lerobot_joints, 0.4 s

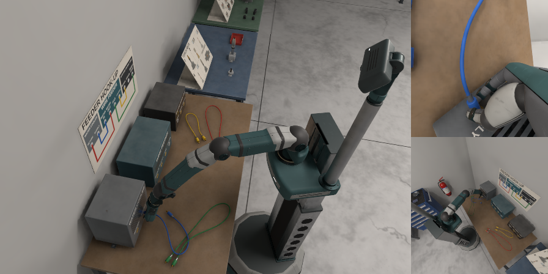R joints -5 81 57 17 -83, 748 28 912, 32 -57 -76, 28 82 -50, 3, tips 17 37 123, 18 64 127, 6 46 62. Torso joints 872. Base. Camera 631 884 2438, -12 -65 -75, -99 15 4
{"j1.pos": -4.9, "j2.pos": 81.2, "j3.pos": 56.6, "j4.pos": 17.2, "j5.pos": -82.5, "grip.pos": 3, "thumb_x.pos": 16.8, "thumb_y.pos": 36.9, "thumb_z.pos": 123.4, "index_x.pos": 17.8, "index_y.pos": 64.2, "index_z.pos": 127.3, "middle_x.pos": 6.4, "middle_y.pos": 45.5, "middle_z.pos": 62.1, "t1.pos": 872.5, "forward.pos": 0.0, "left.pos": 0.0, "turn_left.pos": 0.0}

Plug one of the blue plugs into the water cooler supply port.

{"j1.pos": -5.1, "j2.pos": 80.9, "j3.pos": 57.4, "j4.pos": 16.6, "j5.pos": -82.4, "grip.pos": 25, "thumb_x.pos": 15.0, "thumb_y.pos": 20.2, "thumb_z.pos": 123.8, "index_x.pos": 16.0, "index_y.pos": 74.2, "index_z.pos": 125.1, "middle_x.pos": 6.4, "middle_y.pos": 43.4, "middle_z.pos": 69.9, "t1.pos": 872.4, "forward.pos": 0.0, "left.pos": 0.0, "turn_left.pos": 0.0}
